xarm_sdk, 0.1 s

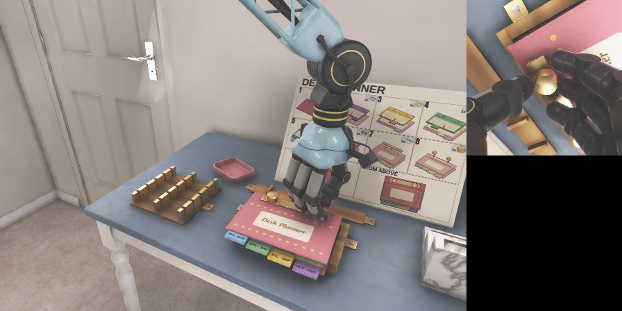R 790 -334 81, 0 0 -100, -93 36 0, 23, tips 0 -22 176, 30 14 177, 0 24 179, -30 14 177. Base. Camera 293 -522 450, 68 57 -46, 63 -77 -2
arm.set_servo_cartesian([790.3, -333.8, 81.5, 179.9, 0.0, -111.3])
arm.set_gripper_position(126)
arm.move_thumb(0.0, -21.8, 175.7)
arm.move_index(30.3, 14.1, 176.8)
arm.move_middle(0.0, 24.1, 178.9)
arm.move_ring(-30.3, 13.6, 176.6)
base.move(0.0, 0.0, 0.0)

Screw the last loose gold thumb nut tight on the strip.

arm.set_servo_cartesian([789.7, -333.2, 80.9, 179.9, 0.0, -98.4])
arm.set_gripper_position(136)
arm.move_thumb(0.0, -24.3, 175.7)
arm.move_index(30.3, 17.1, 176.8)
arm.move_middle(0.0, 25.8, 179.0)
arm.move_ring(-30.3, 16.6, 176.6)
base.move(0.2, 0.0, 0.0)
